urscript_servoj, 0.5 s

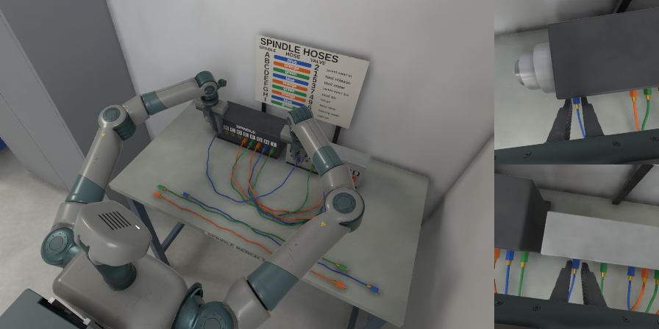R joints 108 30 -97 75 -86 86 -132, 770 -214 81, 26 -1 -97, -4 -100 0, 19. L joints 106 21 -93 64 95 -91 41, 784 158 81, 17 0 -98, -2 -100 0, 20. Torso joints 510. Base. Camera -85 -398 1006, 60 29 -75, 43 -90 0
servoj([1.8890, 0.5240, -1.6983, 1.3166, -1.5087, 1.4925, -2.3114]) # right
rq_move(216) # right
servoj([1.8430, 0.3671, -1.6303, 1.1097, 1.6619, -1.5807, 0.7200]) # left
rq_move(216) # left
set_torso([0.510])
set_base([0.000, 0.000, 0.0000])

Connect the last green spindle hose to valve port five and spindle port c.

servoj([2.0256, 0.7629, -1.7454, 1.7060, -1.5227, 1.6419, -1.6740]) # right
servoj([1.9622, 0.5297, -1.6674, 1.5648, 1.6980, -1.6619, 1.5129]) # left
set_base([0.000, 0.000, -0.0001])
